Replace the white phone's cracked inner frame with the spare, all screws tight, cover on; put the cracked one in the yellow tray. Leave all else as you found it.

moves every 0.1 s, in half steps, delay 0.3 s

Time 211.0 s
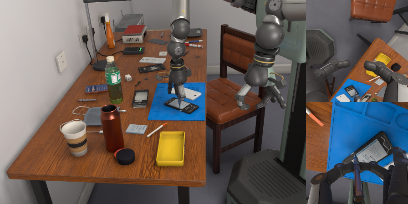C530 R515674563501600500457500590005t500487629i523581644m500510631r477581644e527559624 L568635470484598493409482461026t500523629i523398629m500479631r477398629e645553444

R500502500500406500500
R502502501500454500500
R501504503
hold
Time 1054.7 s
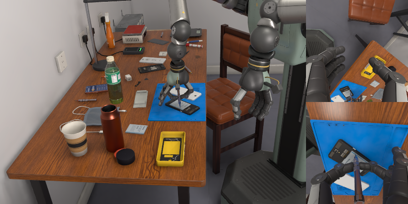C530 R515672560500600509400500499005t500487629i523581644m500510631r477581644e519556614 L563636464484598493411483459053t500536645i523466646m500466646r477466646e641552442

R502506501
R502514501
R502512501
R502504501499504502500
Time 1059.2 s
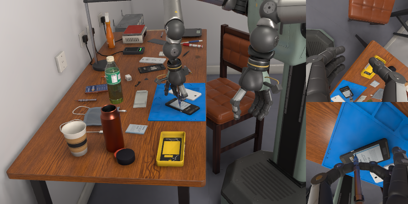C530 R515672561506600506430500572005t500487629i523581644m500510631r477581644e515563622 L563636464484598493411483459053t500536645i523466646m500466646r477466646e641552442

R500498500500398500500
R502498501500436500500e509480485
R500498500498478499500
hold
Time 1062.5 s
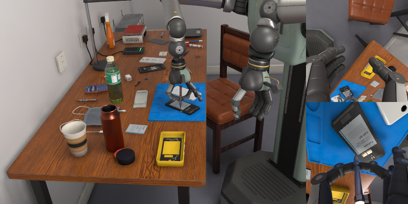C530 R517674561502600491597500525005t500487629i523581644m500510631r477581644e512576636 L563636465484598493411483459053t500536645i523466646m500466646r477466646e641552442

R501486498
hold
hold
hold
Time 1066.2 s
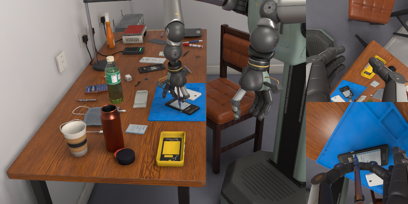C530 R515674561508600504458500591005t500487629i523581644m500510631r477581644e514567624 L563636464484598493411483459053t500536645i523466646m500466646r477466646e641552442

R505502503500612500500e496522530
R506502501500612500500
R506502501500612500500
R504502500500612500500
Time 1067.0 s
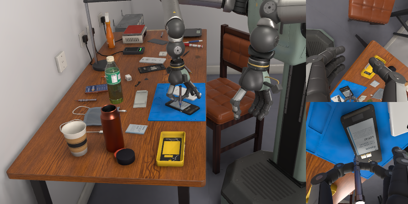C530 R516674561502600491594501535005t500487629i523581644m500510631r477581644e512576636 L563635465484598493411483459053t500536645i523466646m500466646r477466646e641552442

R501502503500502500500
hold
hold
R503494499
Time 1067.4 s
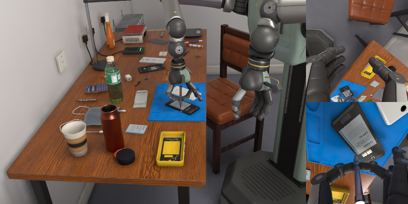C530 R517674561502600491597501525005t500487629i523581644m500510631r477581644e512576636 L563636465484598493411483459053t500536645i523466646m500466646r477466646e641552442

R501486498
R499486497
hold
hold
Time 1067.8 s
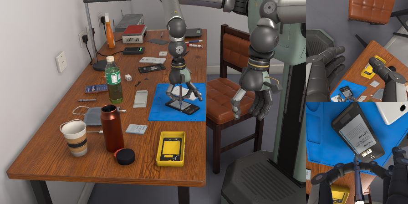C530 R517673560502600491597500525005t500487629i523581644m500510631r477581644e512576636 L563636465484598493411483459053t500536645i523466646m500466646r477466646e641552442

hold
R502500504
R501500505500492500500
R500498504500454500500
R500498504500414500500
R500498504500394500500
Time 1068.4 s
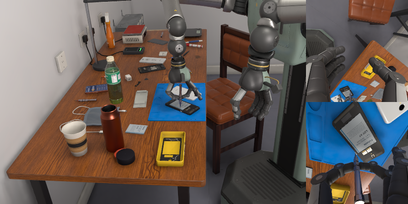C530 R517672560502600491597500526005t500487629i523581644m500510631r477581644e512575636 L563636465484598493411483459053t500536645i523466646m500466646r477466646e641552442

R498498503500390500500e503478476
R498498503500390500500
R498498503500388500500
R496498502500390500500e505476464
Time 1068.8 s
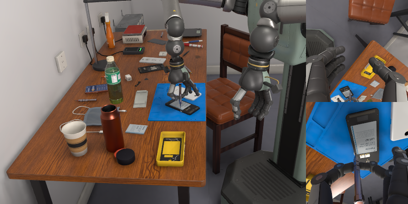C530 R516672561507600495555500584005t500487629i523581644m500510631r477581644e513572633 L563636465484598493411483458053t500536645i523466646m500466646r477466646e641552442

R497498501498390499500
R497498501498388499500
R497500501500388500500e510472459
R498498499500390500500
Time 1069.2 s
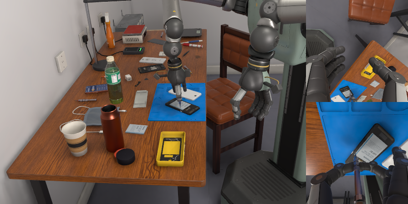C530 R515672561509600502485500599005t500487629i523581644m500510631r477581644e514567626 L563636465484598493411483459053t500536645i523466646m500466646r477466646e641552442

R499498497500392500500
R499498497499390502500
R500498500500398500500
R502498501498436499500
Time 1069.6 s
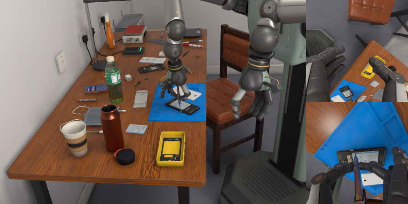C530 R515672561505600508417500555005t500487629i523581644m500510631r477581644e516561618 L563636464484598493411483459053t500536645i523466646m500466646r477466646e641552442

R501498503498478499500
hold
hold
R502510501
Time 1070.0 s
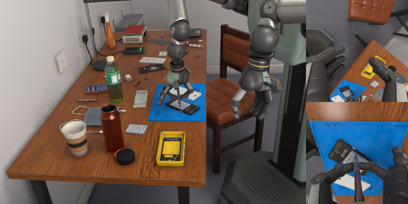C530 R515672561500600509400500499005t500487629i523581644m500510631r477581644e518558616 L563636464484598493411483459053t500536645i523466646m500466646r477466646e641552442

R503518499
hold
R503502502500508500500
R502504504500546500500e496510502
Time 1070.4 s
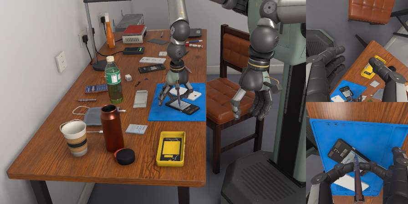C530 R514674560500600509400500499005t500487629i523581644m500510631r477581644e517559615 L563636464484598493411483458053t500536645i523466646m500466646r477466646e641552442

R501504505500586500500
R502504508500606500500
R502504508500612500500
R503504507500612500500
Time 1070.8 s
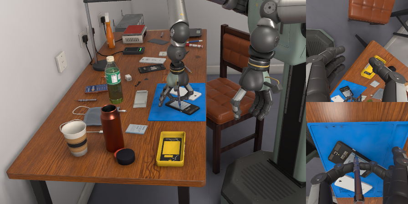C530 R515674560502600509402500522005t500487629i523581644m500510631r477581644e516561617 L563636464484598493411483458053t500536645i523466646m500466646r477466646e641552442

R506504506500612500500
R506504506500612500500e492530530
R506504506500612500500e494524529
R507504504500610500500
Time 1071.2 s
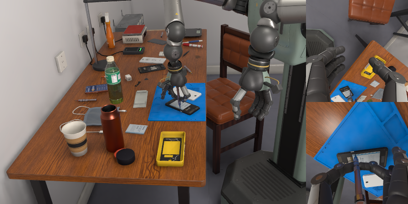C530 R515674561507600504449500586005t500487629i523581644m500510631r477581644e514568625 L563636464484598493411483459053t500536645i523466646m500466646r477466646e641552442

R507504504501612498500
R505504503501614498500
R506504501500612500500
R506504501500610500500e498520515
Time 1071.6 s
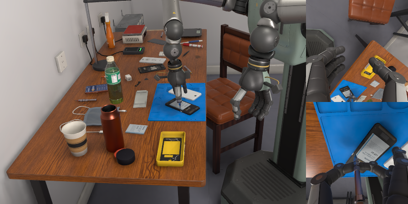C530 R516674561508600497529501596005t500487629i523581644m500510631r477581644e513573632 L563636465484598493411483459053t500536645i523466646m500466646r477466646e641552442

R506504501501606498500
R504504500501568498500
hold
hold
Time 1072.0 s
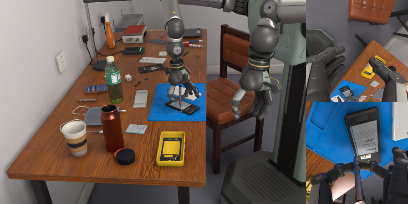C530 R516674561503600491590501544005t500487629i523581644m500510631r477581644e512577636 L563635465484598493411483459053t500536645i523466646m500466646r477466646e641552442

hold
R502494501
R501486498
R502486497
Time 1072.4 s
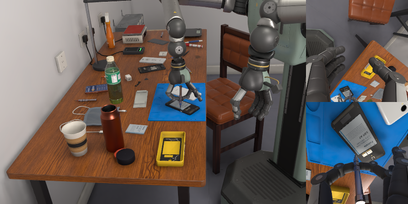C530 R517674561502600491597500525005t500487629i523581644m500510631r477581644e512577636 L563636465484598493411483459053t500536645i523466646m500466646r477466646e641552442

hold
hold
hold
R503492479496468484500
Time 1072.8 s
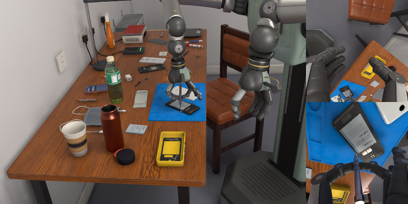C530 R517672560502600491597500525005t500487629i523581644m500510631r477581644e512576636 L563636465484598493411483459053t500536645i523466646m500466646r477466646e641552442

R505486456491434469500
R502490450485422463500e497502447
R500500453479422462500e497508438
R498508460471424462500e501512428
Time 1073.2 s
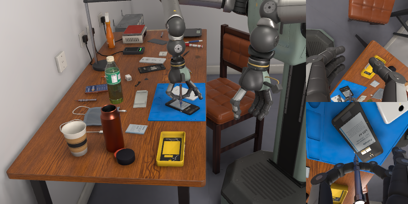C530 R517671557512599490591493541005t500487629i523581644m500510631r477581644e512577632 L563635465484598493411483459053t500536645i523466646m500466646r477466646e641552442

R499516467466426463500
R495524474460430465500
R494530483458436468500
R494520490472460481500
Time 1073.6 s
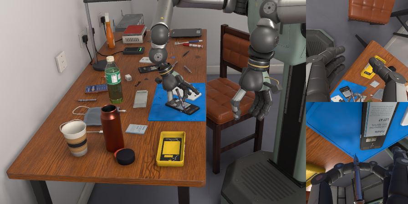C530 R518672547545589490550484585005t500487629i523581644m500510631r477581644e512579617 L563636464484598493411483459053t500536645i523466646m500466646r477466646e641552442

hold
hold
hold
hold
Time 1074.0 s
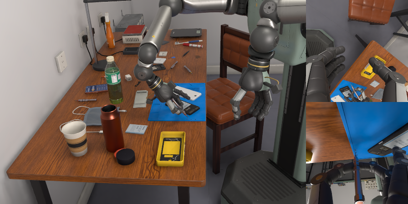C530 R517677543564576492513500599005t500487629i523581644m500510631r477581644e514583605 L563636464484598493411483459053t500536645i523466646m500466646r477466646e641552442

hold
R504502505
R509506505
R509506505
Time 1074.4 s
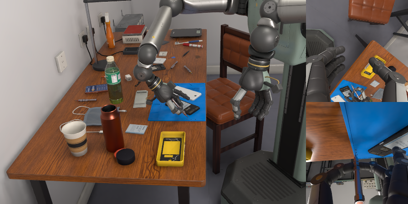C530 R517677543564577492513500599005t500487629i523581644m500510631r477581644e513583605 L563636464484598493411483458053t500536645i523466646m500466646r477466646e641552442

hold
R503500502
hold
hold
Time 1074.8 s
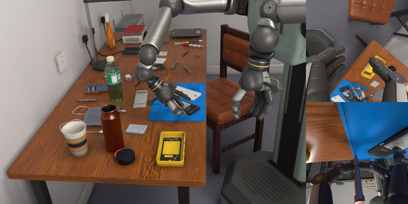C530 R518678544564577492513500599005t500487629i523581644m500510631r477581644e513583606 L563636465484598493411483459053t500536645i523466646m500466646r477466646e641552442

hold
hold
hold
hold
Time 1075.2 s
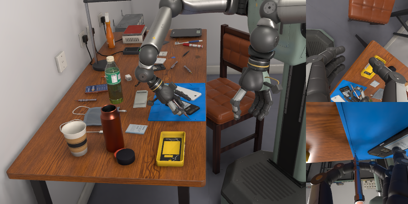C530 R518678544564577492513500599005t500487629i523581644m500510631r477581644e513583606 L563636464484598493411483459053t500536645i523466646m500466646r477466646e641552442

R502498501
R502496501
R503494502
R503494502
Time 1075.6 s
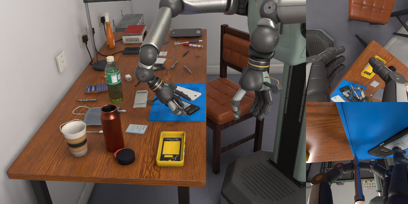C530 R518678544564577492513500599005t500487629i523581644m500510631r477581644e513583606 L563636464484598493411483459053t500536645i523466646m500466646r477466646e641552442

R501492503
R503488502500498504500
R518482501503498530500
R530476501507500558500
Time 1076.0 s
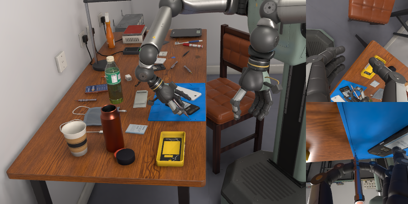C530 R518677543564577492513500599005t500487629i523581644m500510631r477581644e513583607 L563636464484598493411483459053t500536645i523466646m500466646r477466646e641552442

R535472500508500572500
R537474496508500577500
R525484496505500554500e516452472
R510494499
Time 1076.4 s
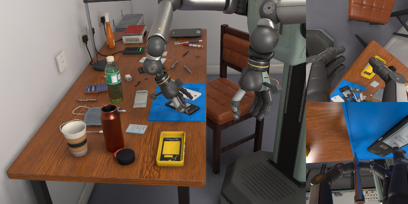C530 R522674543539592495513500599005t500487629i523581644m500510631r477581644e513573614 L563636465484598493411483459053t500536645i523466646m500466646r477466646e641552442

R502500501500500504500
R500502504500500500500
hold
hold
